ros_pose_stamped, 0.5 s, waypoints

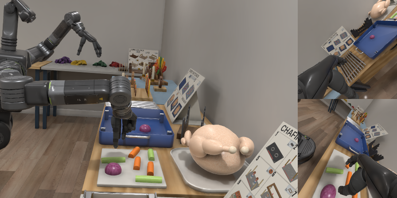R 398 -536 967, 1 1 -100, 45 89 1, 72, tips 15 3 124, 24 90 126, 6 90 126, -10 40 66, -22 39 59. L 420 290 1184, 0 0 -100, -91 42 0, 96, tips 15 12 123, 21 -106 124, 4 -106 125, -13 -107 122, -28 -104 102. Base. Camera 113 -1554 1349, 35 91 -21, 94 -34 8
right_pose: {position: {x: 0.3981, y: -0.5363, z: 0.9672}, orientation: {x: 0.229, y: 0.973, z: 0.004, w: 0.003}}
right_gripper: {position: 0.0719}
right_thumb: {thumb_x: 0.0149, thumb_y: 0.0034, thumb_z: 0.1244}
right_index: {index_x: 0.0240, index_y: 0.0903, index_z: 0.1257}
right_middle: {middle_x: 0.0062, middle_y: 0.0904, middle_z: 0.1256}
right_ring: {ring_x: -0.0097, ring_y: 0.0402, ring_z: 0.0659}
right_little: {little_x: -0.0215, little_y: 0.0395, little_z: 0.0591}
left_pose: {position: {x: 0.4200, y: 0.2900, z: 1.1837}, orientation: {x: -0.539, y: 0.842, z: 0.000, w: 0.001}}
left_gripper: {position: 0.0960}
left_thumb: {thumb_x: 0.0151, thumb_y: 0.0120, thumb_z: 0.1231}
left_index: {index_x: 0.0211, index_y: -0.1057, index_z: 0.1242}
left_middle: {middle_x: 0.0040, middle_y: -0.1062, middle_z: 0.1253}
left_ring: {ring_x: -0.0125, ring_y: -0.1069, ring_z: 0.1215}
left_little: {little_x: -0.0281, little_y: -0.1044, little_z: 0.1022}
base: {forward: 0.0000, left: 0.0000, turn_left: 0.000}

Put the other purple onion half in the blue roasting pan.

right_pose: {position: {x: 0.3684, y: -0.5852, z: 0.9416}, orientation: {x: 0.135, y: 0.991, z: 0.000, w: 0.003}}
right_thumb: {thumb_x: 0.0150, thumb_y: 0.0037, thumb_z: 0.1244}
right_index: {index_x: 0.0240, index_y: 0.0905, index_z: 0.1257}
right_middle: {middle_x: 0.0062, middle_y: 0.0905, middle_z: 0.1256}
right_ring: {ring_x: -0.0097, ring_y: 0.0402, ring_z: 0.0654}
right_little: {little_x: -0.0211, little_y: 0.0396, little_z: 0.0582}
left_pose: {position: {x: 0.4202, y: 0.2896, z: 1.1838}, orientation: {x: -0.540, y: 0.842, z: 0.000, w: 0.001}}
